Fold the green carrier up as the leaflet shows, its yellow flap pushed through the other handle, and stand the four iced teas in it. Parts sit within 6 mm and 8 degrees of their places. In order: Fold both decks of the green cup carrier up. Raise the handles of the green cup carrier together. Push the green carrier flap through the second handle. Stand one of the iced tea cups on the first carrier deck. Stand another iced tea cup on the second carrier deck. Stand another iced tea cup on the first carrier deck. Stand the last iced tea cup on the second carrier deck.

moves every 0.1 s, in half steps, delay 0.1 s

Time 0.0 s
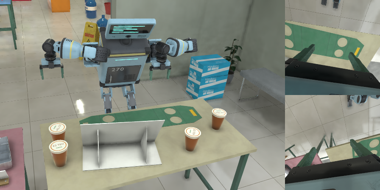C530 R367709653500600500596500528110e442667660 L538709665500600501596500528110e593666718

hold
R500494500 L500494500e503508497
R500482500e496500495 L500482500e504516488
R500468500e495496493 L500466500e502514484
R498456501498500501500e494484496 L500454500497500499500e499502486
R499444503497500499500e492470501 L499444503e495492487
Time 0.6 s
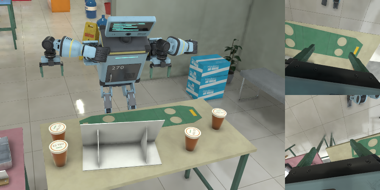C530 R367702653500600499596501528110e441665659 L538702665500600500596500528110e593668715

R501444502e493466503 L499444503e492484490
R500458500e495470504 L500456500e493480494
R500464500e497470503 L502462499e493476498
R500460500e496466506 L500460500e494472500
R500454500e497462508 L500454500e492468501
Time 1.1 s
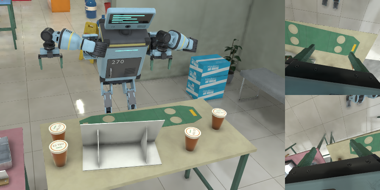C530 R367691653500600498596500528110e440658660 L538690665500600500596500528110e592663714

R498462501e497468508 L498462501e493474503
R500464500e497472508 L500466500e490478502
R500470500e497474510 L501472497e491478504
R501482497503500501500e499484509 L501484497502500499500e491484506
R501498497e499506503 L499502498503500501500e494504500
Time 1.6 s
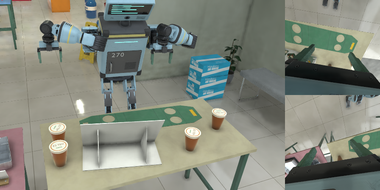C530 R366681653500600499596500528110e439649663 L538680665500600500596499528110e589655715

R501502497 L499504498e497510497
R500504500 Le499506496
hold
L501494502
hold
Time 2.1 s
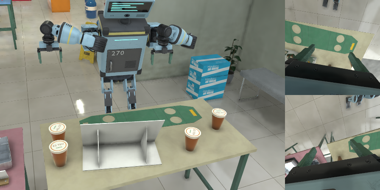C530 R367681653500600500596500528110e439651663 L538681665500600501596500528110e588657715

R499498498
R499494496499498503500
R496492495497496503500
R493488494494494507500e502506499
R492484490493492509500e499508498
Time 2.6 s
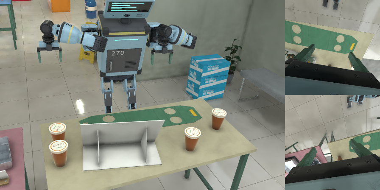C530 R366680652498600498595502530110e439650663 L538681665500600501596500528110e588657715

R490480487494490511500e502508499
R490474485493486514500e502508499
R488470481489484515500e504510499
R487466479488482518500e504512499
R489460477489480522500e504514499
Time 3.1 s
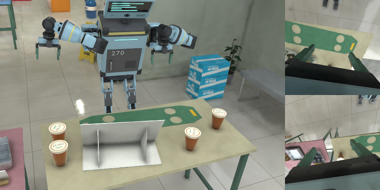C530 R363673647485598488589519542110e440654662 L538681665500600501596500528110e588657715

R490454474488478524500e504514499
R493452471490476528500e504516499
R496444469488472530500e506518500
R502440467489470532500e506520500
R508434465491468536500e506522500
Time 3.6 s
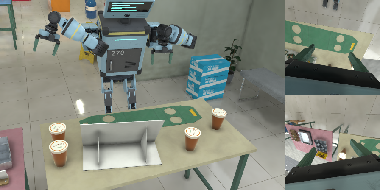C530 R362658639464589472568545558110e441658662 L538681665500600500596500528110e588657715

R514430460492464540500e506522500
R522426459493462542500e506522500
R532424457494462545500e506526500
R545418456496460549500e507526502
R558418456497456553500e507528502
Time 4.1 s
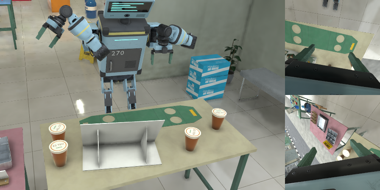C530 R368640629447571453527566570110e442663662 L538681665500600501596500528110e588657715

R571420452501454556500e510530503
R587426453502454559500e510532503
R604428452503452561500e508532503
R622432445502448559500e503526501
R628438438502444549500e496510500
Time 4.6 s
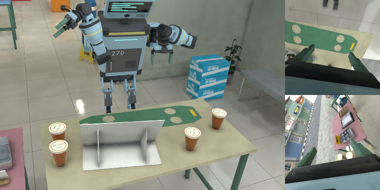C530 R392620617442540429459561568110e444671663 L538681665500600501596500528110e588657715

R628452438505444539500e488498496
R624464444506446532500e484490493
R625472452506446530500e482490492
R623454473493454531500e477488492
R612422501471466529500e470488490
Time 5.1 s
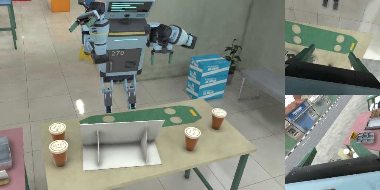C530 R430606602474524406412533533110e440670661 L538680665500600500596500528110e588656715

R603408521456474524500e465492488
R608410534451474522500e463492489
R615430540454472520500e461494490
R627452542459468521500e460494490
R635480541466464522500e460496490
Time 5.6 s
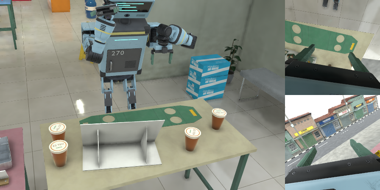C530 R461588611498482402402518499110e431668658 L538681665500600501596500528110e588657715

R637504540473462524500e460496492
R634524539477462524500e458494493
R617514540474464515500e459484495
R587472541463470504500e462474498
R558428548451474496500e470462499
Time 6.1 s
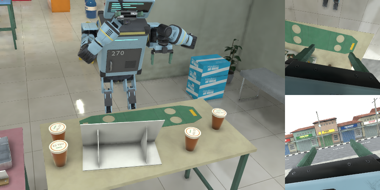C530 R494589622532459414406496467110e421665657 L538681665500600501596500528110e588657715

R542412557446476494500e472458500
R541424559445476498500e473460502
R543432565448474504500e474458504
R545452564452474510500e476460505
R547472559459474516500e476466505
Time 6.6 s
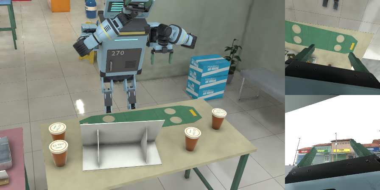C530 R506572637548428450415476453110e415654658 L538681665500600501596500528110e588657715

R548484556461474522500e475464508
R545502549465478527500e475468508
R544514541469480532500e478466509
R542526529477482533500e478470509
R537532522480486536500e478466511
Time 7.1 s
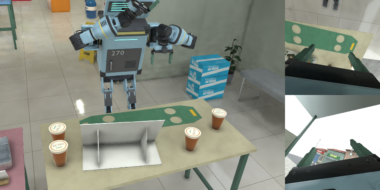C530 R518574649573433483436443449110e409645660 L538681665500600501596500528110e588656715

R533542513484490536500e482472509
R527546502487492537500e484476509
R521550494491496536500e484478509
R514550486492500535500
R510550483496500534500
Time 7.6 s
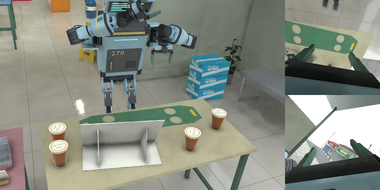C530 R525587648592460494462420454110e404639662 L538681665500600501596500528110e588657715

R505550479498502533500e486482508
R499546475499504530500e488486507
R496544474500506528500
R495536476501506523500
R492536475502506521500
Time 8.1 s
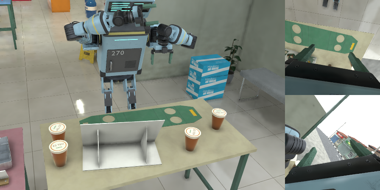C530 R525598643598484491482412456110e401635664 L538680665500600500596500528110e588656715

R490530476501506519500e490492506
R491526478500506517500e491494506
R491522482501506514500e497492503
R493514488502506510500e497492503
R494512491500504506500e494498502
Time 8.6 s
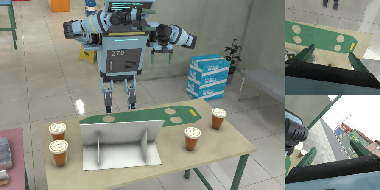C530 R523605637599499486493411456110e399633665 L538680665500600500596500528110e588657715

R497510493501502504500
R499502496501500502500
hold
hold
hold
R495514498501502504460 L501508497500496500460
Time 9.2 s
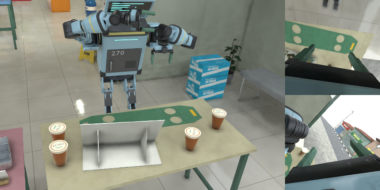C530 R522606636599502485495411455110e399633665 L538681665500600500596500528110e588657715

R490534496504504509460 L507518495500488500460e507494508
R479560491509506516460 L512532493500480500460e515492516
R470582488513508523469 L518540491500472500468e515494516
R464598484515510526500 L521550487500468500500e515494516
R461604483516510528500 L521554487500466500500e516490517
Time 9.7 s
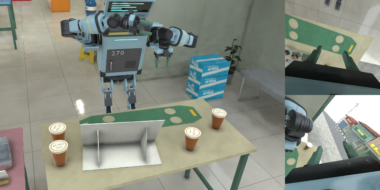C530 R517621634597516480504414449058e392631668 L541688663500600501590500544058e591655718

R459610484516510530500 L523556487500464500500e514500514
R460606486514510531500 L523554487500464500500
R459606484514510529500 L523554487500464500500
R459606484516510528500e489498504 L523554487498466501500
R459606484516510530500 L523556487498466501500
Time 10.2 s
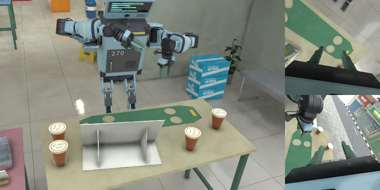C530 R507647630588542476519424438058e386631669 L547702660500600501573499569058e594658720

R458604487516510530500 L523556487500464500500
R458610487516512530500 L523558487500464500500
R458604487514512529500e507502497 L523554487500466500500
R456606487514510529500e511502496 L523554489500466500500
R456604487516510530500 L521554487500464500500
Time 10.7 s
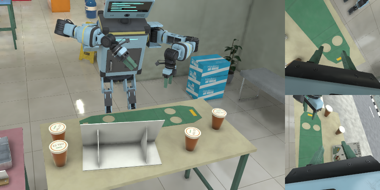C530 R494679625568569475531442425058e386633669 L553719656500600501543499590058e596667721

R455600485516510530500 L520552486498464501500
R455606485516510530500 L523558487500466500500
R456606487516510528500 L523556487500466500500
R456602487516512528500e528516484 L521554487499464498500
R457602489514512529500e534520482 L521554487499464498500e496530500
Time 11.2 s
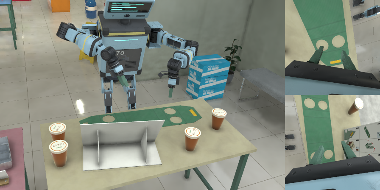C530 R482707621545588482536464414058e392638665 L559733653500600501511499599058e595673721

R457600489514510529500e528540478 L523554487498466501500e496532500
R452608489516510530500e526558474 L522558489500466500500
R454598486516512528500e525562477 L520546486498468501500
R455600490516510528500e530562479 L515542490500474500500
R460590490513510527500 L514532492500478500500
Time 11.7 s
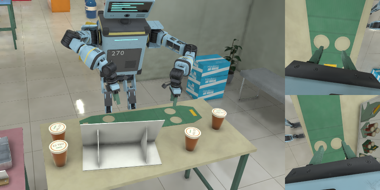C530 R470734618518598492534486407058e400652659 L565748650499600501480499598058e594680720

R465576492511508522500e529552486 L509522494500486500500
R472562494509506518500e519548493 L507514497500492500500
R481542497507504512500e516534496 L502506499499496498500
R488524498503504507500 L500502500
hold
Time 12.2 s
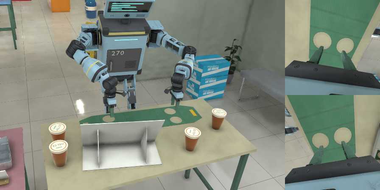C530 R462751616501600500530500405058e406662657 L567752649500600500470500596058e593682720

R497504499
hold
hold
R500502500 L500502500
R501514502 L501514502
R501530504 L500530504
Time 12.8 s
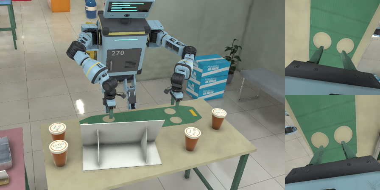C530 R462752616500600500529500404058e406662657 L567752649500600500470500596058e593682720

R501550504 L499550509
R500564504 L498566512
R500562504 L498564507
R501548502 L499548503
R500532500 L501534502
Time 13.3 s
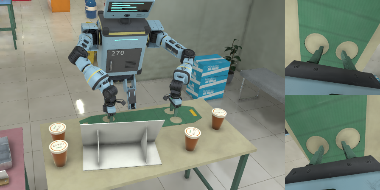C530 R462767617500600500529500404058e409672656 L566768651500600501470500596058e591689720

R498522501 L500522500
R500512500 L500512500
L500512500
R500508500 L500510500
hold
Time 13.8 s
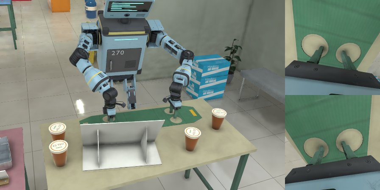C530 R462769617500600500529500404058e410673657 L566770651500600501470499596058e590691720

R500506500 L500506500
hold
hold
R500506500500500500466 L500506500498500501466
hold
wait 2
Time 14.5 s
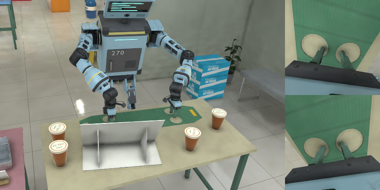C530 R462769618500600500529500404042e410673656 L566770651499600501470499596043e591691720

hold
hold
R499504498500500500495 L501504497500500496495
L501500497503500490500
L499494498506500483500
L499486498507500474500
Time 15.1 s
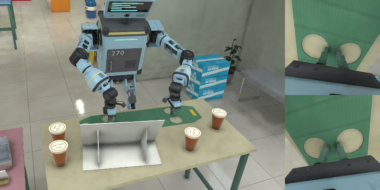C530 R462769618500600500530500405028e409673656 L566770651502600501471500596028e590690719

L497478499509500468500
L497474497510500466500
L495474498511500463500
L490472497511500463500
L490470496510500466500
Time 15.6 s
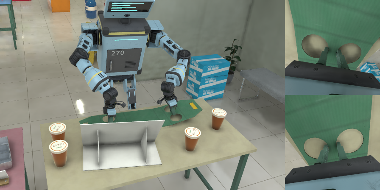C530 R462769617500600500530500405028e409673656 L566763651534593511470500595028e579686708

L488470496510500466500
L485470495510500466500
L481470495509500464500
L478470494509500464500
L476472493510500466500
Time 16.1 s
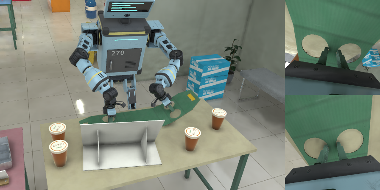C530 R462769617499600500530500405028e409673656 L563755650563575520470500595028e563684700

L476474493511500468500
L476478493510500470500
L480484493507502476500
L483488496504502483500
R501502502499500503500 L490496497
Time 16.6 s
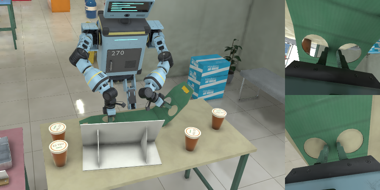C530 R462769617500600500530500405028e409673656 L558749648581554525470500596028e547687696

R501498502497500510500 L500504500498500507500
R503492501497500519500e523502499 L510512503495500519500
R504486500493500526500e535498501 L515518505494500528500
R505480502491500532500e550490502 L517522506491500532500
R507474502490500534500e555494502 L515524505490500534500
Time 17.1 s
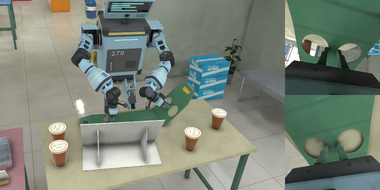C530 R461767617485599495530500405028e417672657 L560751649573564522471500596028e558684698

R508474503489500537500e558502505 L515526505491500536500
R510472504489500537500 L515528505491500536500
R514468503491500536500 L512526504491500536500
R515470505489500537500e563512514 L510528504490500534500
R517470506489500537500e563522518 L510526503490500530500
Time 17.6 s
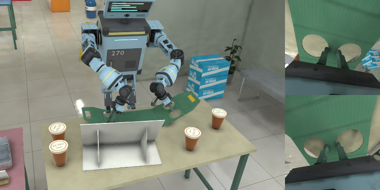C530 R463760618454587486530500405028e432673659 L564758650550586515471500596028e575684705

R517470506489500537500 L507526502491500527500
R522468506490500534500 L504522500493500524500
R523472508490500534500 L503520503495500521500
R524474507490498534500 L503516501496500517500
R523478508491498532500 L502512499497500514500
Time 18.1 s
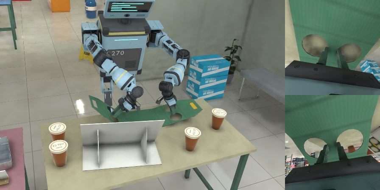C530 R468752619428566478529500404028e451679667 L566764651530595509471500596028e583686712

R520482507493500524500e548542535 L500508500497500510500
R517488506494500517500e533538530
R510494504497500510500e521524522
R506498504500500504500e511510511
Re503502503
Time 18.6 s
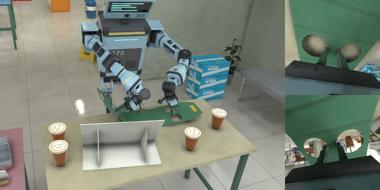C530 R471748620418551475529500404028e459687673 L566765651525597508470500596028e584687713

hold
hold
R500506500503498492500
R495510498504498483500
R490514497507500476500
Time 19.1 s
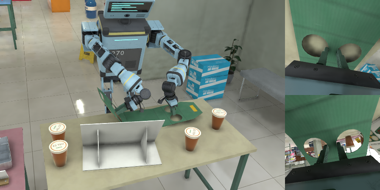C530 R470748620419553475530500405028e455684670 L566765651524597508470500596028e584687713

R488518496510500470500
R485522495510500466500
R485524495510500466500
R485526495510502466500
R487526494510502466500
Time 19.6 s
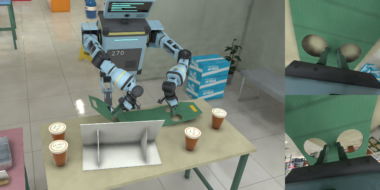C530 R466754619438576480530500405028e437677661 L566765651524597508470500596028e584687713

R490526496510502466500
R490526496509500468500 L499500498
R492524497509500473500
R492522497506502478516 L499500498500500500516
R496514500503502486500
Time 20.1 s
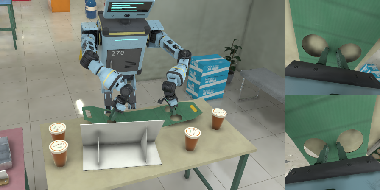C530 R463761618462592488530500405028e422677657 L566765651524597508470500595028e584687713

hold
R499498498500500500500
R499498498
R503494501501504497500 L498494501501498502500
R506486504504510494500 L494484500502492506500
